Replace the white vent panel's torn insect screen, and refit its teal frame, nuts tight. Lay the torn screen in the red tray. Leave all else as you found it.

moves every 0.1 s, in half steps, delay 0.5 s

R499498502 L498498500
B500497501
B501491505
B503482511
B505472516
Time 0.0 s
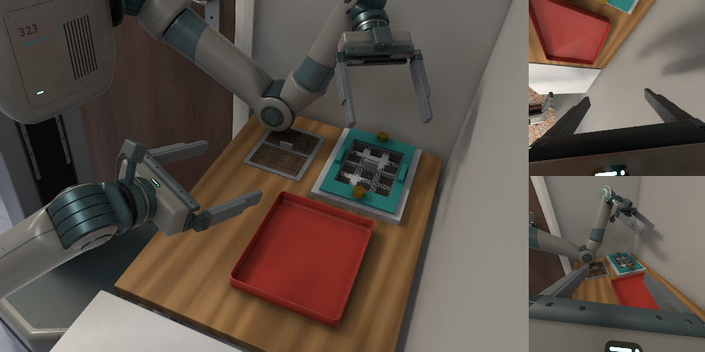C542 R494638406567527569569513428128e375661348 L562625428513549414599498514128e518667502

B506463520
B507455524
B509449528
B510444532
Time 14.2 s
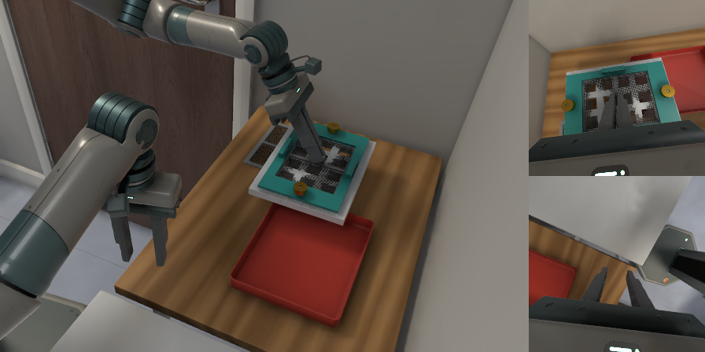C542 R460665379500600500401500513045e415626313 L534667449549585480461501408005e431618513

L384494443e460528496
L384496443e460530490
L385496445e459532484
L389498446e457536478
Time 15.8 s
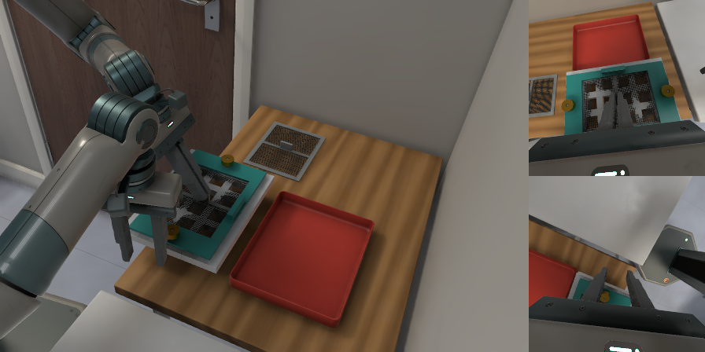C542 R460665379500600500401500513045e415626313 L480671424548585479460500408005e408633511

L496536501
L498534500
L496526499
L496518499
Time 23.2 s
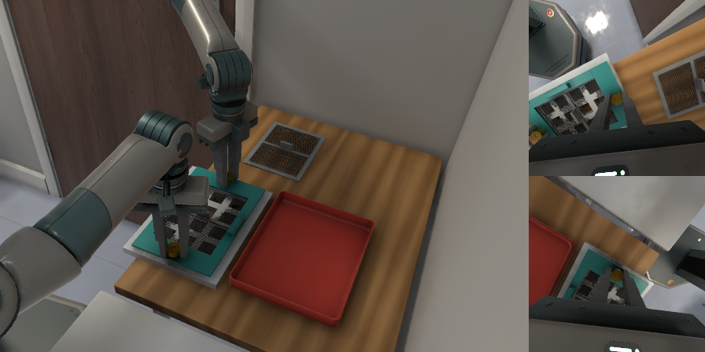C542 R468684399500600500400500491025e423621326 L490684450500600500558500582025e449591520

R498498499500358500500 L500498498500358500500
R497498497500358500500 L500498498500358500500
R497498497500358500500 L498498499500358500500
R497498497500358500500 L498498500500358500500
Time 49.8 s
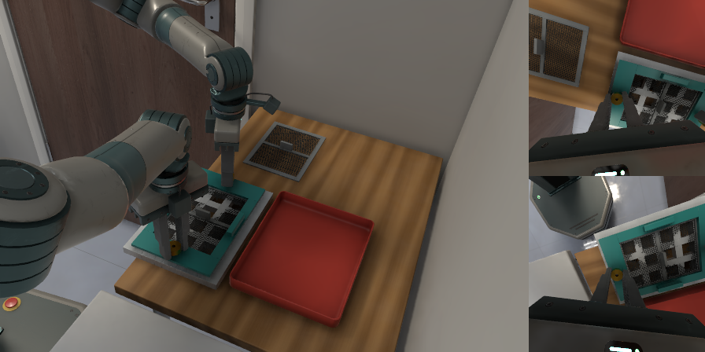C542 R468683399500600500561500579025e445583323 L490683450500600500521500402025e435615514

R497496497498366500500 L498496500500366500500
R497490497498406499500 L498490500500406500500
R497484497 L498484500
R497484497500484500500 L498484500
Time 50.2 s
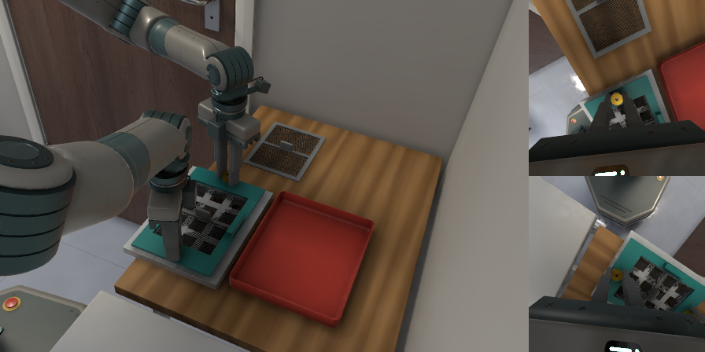C542 R468683399500600501479499598025e447578325 L490683450500600500588500453025e430623509

hold
L498494499502500500500
hold
hold
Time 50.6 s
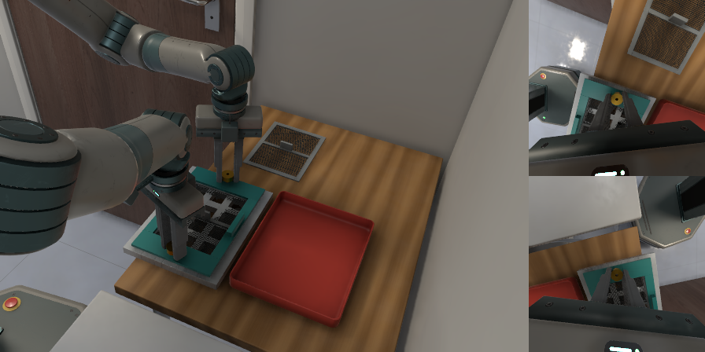C542 R468682399500600500426500568025e448574326 L490682450500600499599500513025e425630503

R500480498 L498482499e510492506
R501466496500504500500 L502470500
R514456484500512500500 L523458500500496500500
R527460470500520500500 L547458498500490500500
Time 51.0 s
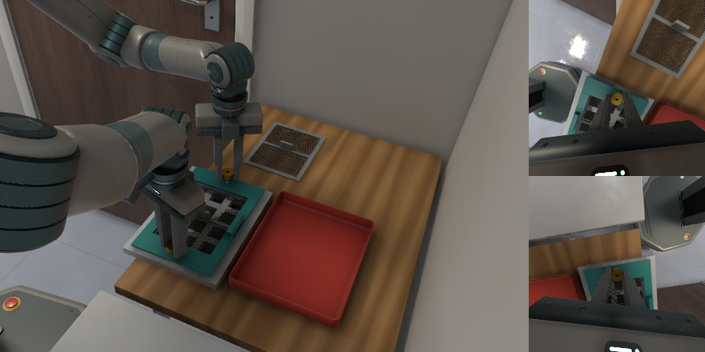C542 R468681399500600500425499566025e448573326 L490681450500600500599500514025e426630503

R548474453500532500500 L578470499500484500500
R563488440500540500500 L601486499500478500500
R568500433500546500500 L614498502500476498500
R569502431500546498500 L618500501501476498500
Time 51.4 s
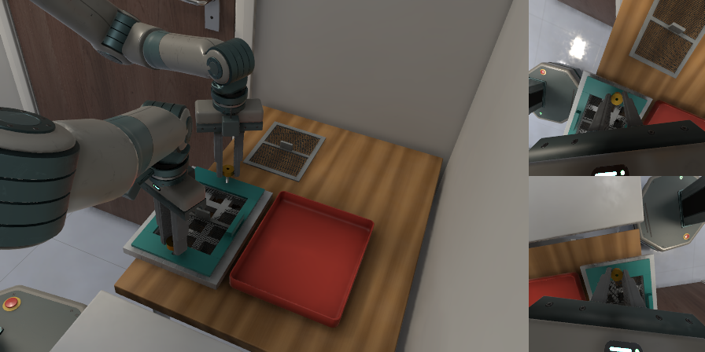C542 R469677398500600500426500568025e449571324 L492677450500600500599500515025e428628503

R569502431500546498500 L618500503501476498500
R569502433500546498500 L618502501501474498500e579458437
R566506436500546498500 L616510501501474496500
R558514444500544498500 L608522501501476496500
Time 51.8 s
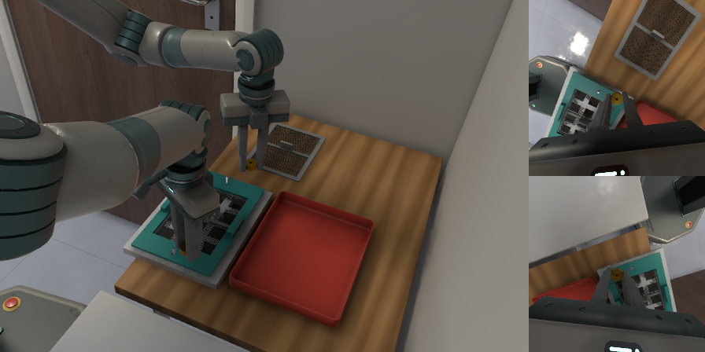C542 R479674389499600500443499582025e448569318 L508674450499600499596501526025e439625495

R546538455500532498500 L579546501501482496500
R531562467500520498500 L546566501
R516568481 L519566501
R504558491 L504550501
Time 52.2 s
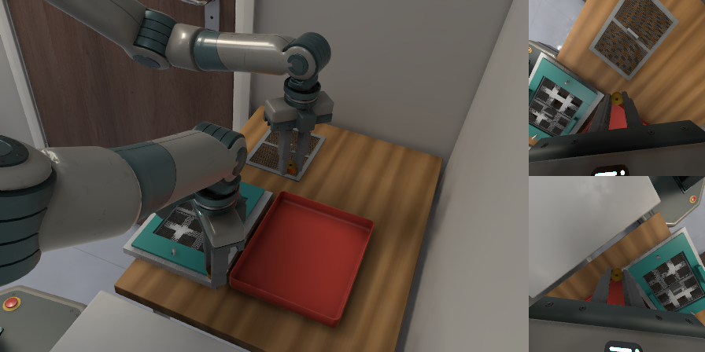C542 R492675377499600500468500595025e447571314 L529675451499600500591501541025e452619484

R500538498 L498532500
R498526499500500500520 L496520499500500500520
hold
L498502499
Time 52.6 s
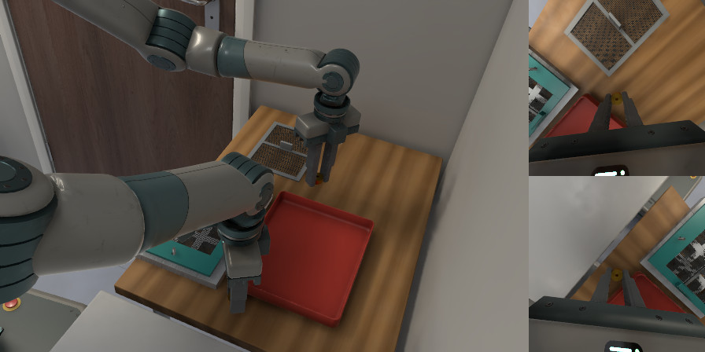C542 R499684370499600500484500599025e446578316 L540685451499600500588501548025e458616476

hold
R498498499
hold
hold
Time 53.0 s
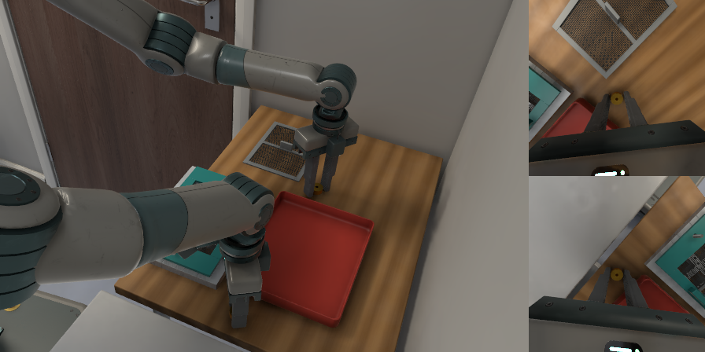C542 R499690370499600500484500599045e445582318 L540690451500600500588500548045e458616474

hold
R498478499 L498478499
R496456501 L496458499
R491428506 L489430497500502498500
R482414517502508500497 L482418494500510498497
R469424539506538499500e508450483 L479428491499538496500e495490536
R458446560512570497500 L479452491498568492500e496490540
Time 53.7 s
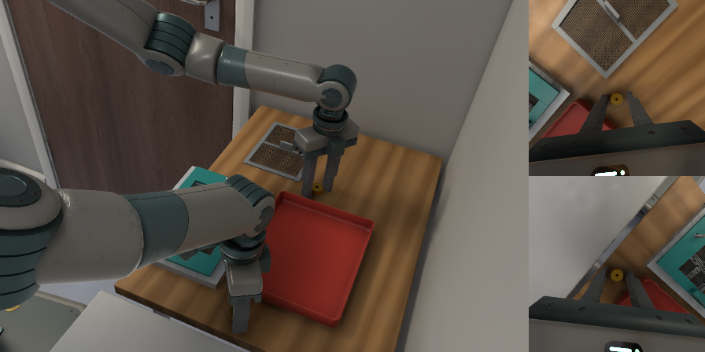C542 R499690370499600500484500599045e445582318 L540690451500600500588500548045e458616474

R447470575516592498500 L479472491499588490500e489492546
R441482585519598501500e494522493 L479482489499596488500e485494547
R433488592521602503497e479570491 L476484488501598487496e485492547
R428490599522606507500e461624493 L474484488502602485500e484490552
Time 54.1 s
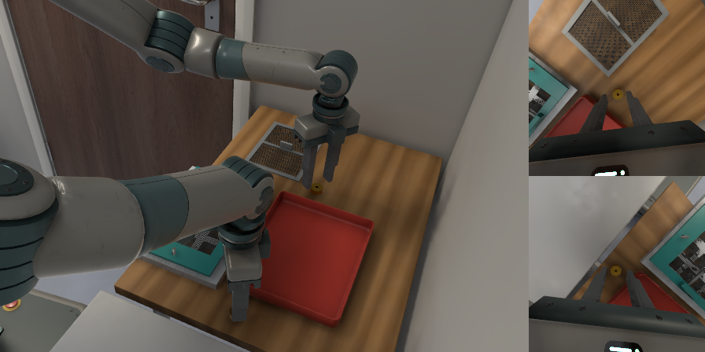C542 R497678372500600500487500599042e447572313 L539679450501600500589499545042e457616479

R427490603525610508500e446654506 L471484485506606484500
R429490603525614510500e447638520 L467486484508610483500
R427490603526616514500e453614533 L467484484510610481497
R426490608529616517500 L467484486512612481500
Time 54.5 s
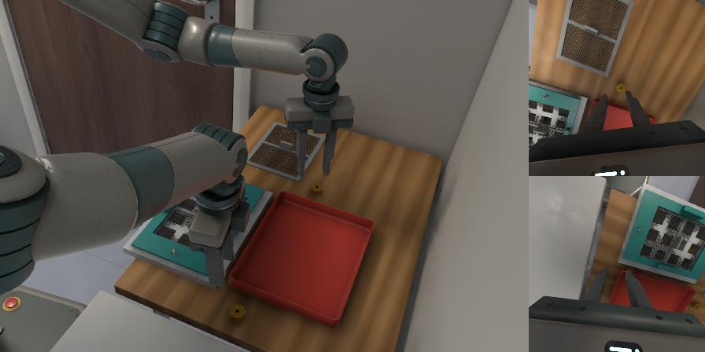C542 R489673386504600508539491591039e446574312 L536674449507600497600493494038e453615489

R424490608532614519500 L465486484513614480500
R431496602530606521500 L467488484517614477500
R444506587526592520500 L471490485519612477500
R464514561518560514500 L474494486521606476500
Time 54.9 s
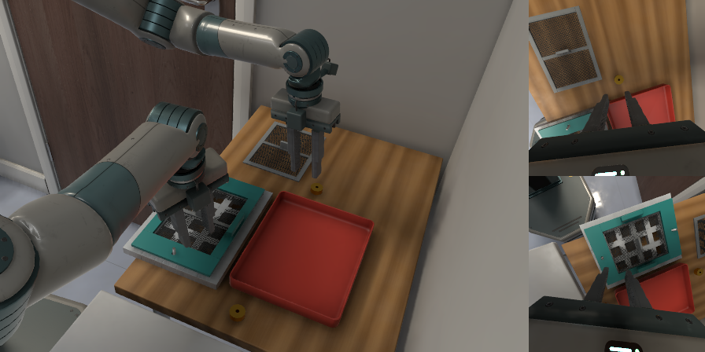C542 R476671404508598519588484545039e437598314 L531672446515599495574485434035e450613499

R482520536 L478500485519596479500
L484510486515564486500
L491516488
L496512493501510498500
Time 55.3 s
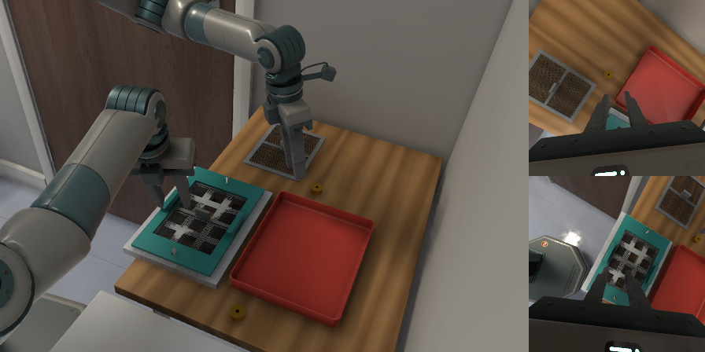C542 R464670422512595529597494478039e429613323 L525670444523597491512487402035e446609508

R498500499
hold
hold
L498498499
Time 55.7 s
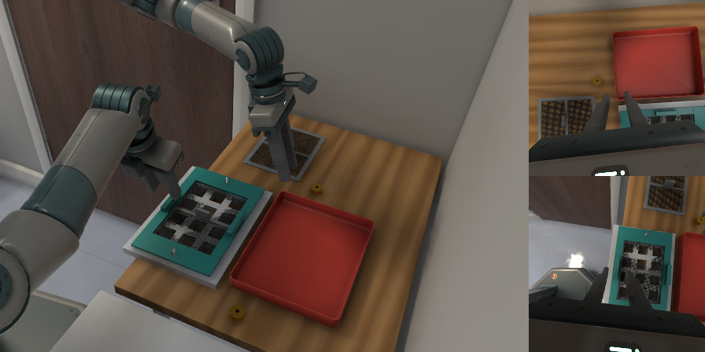C542 R461673429514594532591500459039e426618326 L522671442528595488462500408035e445606512

R498498499500500500497
R500508502
R501520506
R503534512
